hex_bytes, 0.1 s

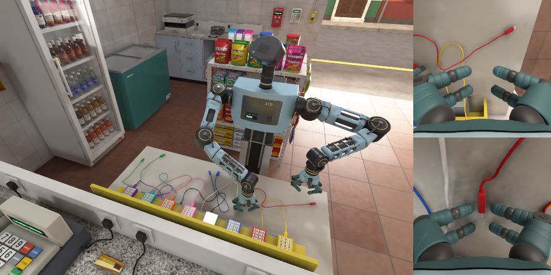R 205 1018 703, 0 100 0, 100 0 7, 22, tips 19 -19 109, 19 19 109, -19 19 109, -19 -19 109. L 476 858 697, 0 100 0, 93 0 -36, 30, tips 19 23 109, 19 -23 109, -19 -23 109, -19 23 109. Base. Camera 1013, 0 61 80, 100 0 0

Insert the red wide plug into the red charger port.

800800800800800800E39800800800800800800800800800800800800800800800800800800BD1800800800800800800800800800800800800800800800
